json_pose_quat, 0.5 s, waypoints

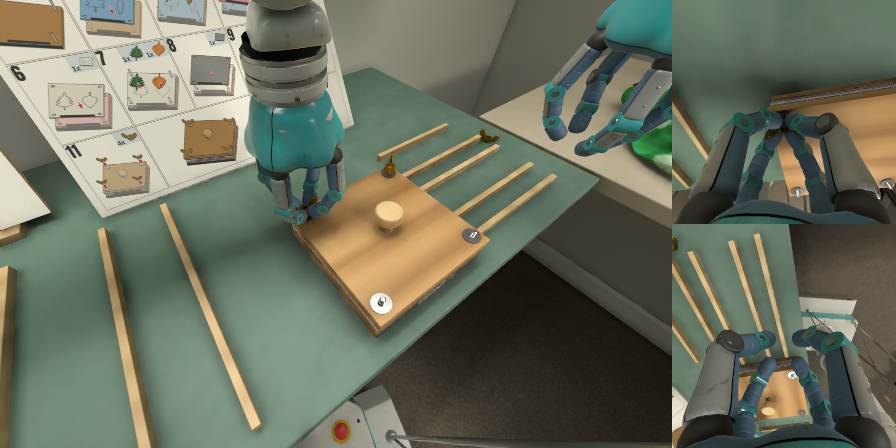R 291 -343 929, 0 0 -100, -75 66 0, 26, tips 0 -20 123, 20 0 123, 0 20 123, -20 0 123. L 357 -65 859, 0 0 -100, 78 -62 0, 10, tips 0 11 123, 12 0 122, 0 -12 123, -11 0 123. Base. Head -20 50. Camera 148 -26 1076, 60 -22 -77, -34 -94 0
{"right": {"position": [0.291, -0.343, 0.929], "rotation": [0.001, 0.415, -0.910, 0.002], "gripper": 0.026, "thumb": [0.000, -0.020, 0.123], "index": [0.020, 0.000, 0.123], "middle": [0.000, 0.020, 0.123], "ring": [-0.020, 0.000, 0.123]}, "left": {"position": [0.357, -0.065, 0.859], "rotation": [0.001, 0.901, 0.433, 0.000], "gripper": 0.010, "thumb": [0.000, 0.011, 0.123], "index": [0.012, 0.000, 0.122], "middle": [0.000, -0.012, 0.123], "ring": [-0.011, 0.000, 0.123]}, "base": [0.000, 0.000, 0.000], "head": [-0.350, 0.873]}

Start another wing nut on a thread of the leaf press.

{"right": {"position": [0.291, -0.342, 0.929], "rotation": [0.002, 0.413, -0.911, 0.000]}, "left": {"position": [0.357, -0.066, 0.858], "rotation": [-0.001, 0.989, -0.150, 0.000], "gripper": 0.000, "thumb": [-0.001, 0.006, 0.121], "index": [0.006, 0.000, 0.119], "middle": [-0.002, -0.003, 0.119], "ring": [-0.002, 0.000, 0.118]}, "base": [0.000, 0.000, -0.001]}
